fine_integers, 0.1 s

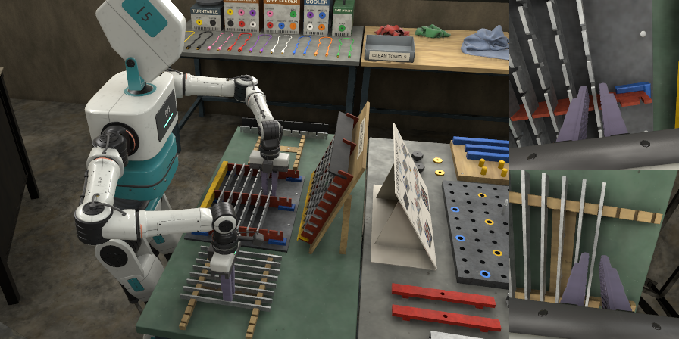R 415 -455 57, 0 0 -100, -8 -100 0, 18. L 472 23 43, -1 -1 -100, 100 -8 -1, 18. Base. Camera 643 -1403 1082, -13 83 -54, 99 14 -2
41547,-45532,5721,-31385,1313,10,1751,47180,2322,4317,23051,21308,-162,1761,0,0,0

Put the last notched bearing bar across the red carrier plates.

41576,-45529,5752,-31385,1312,13,1751,47165,2521,7317,22957,21408,-162,1761,-1,5,2
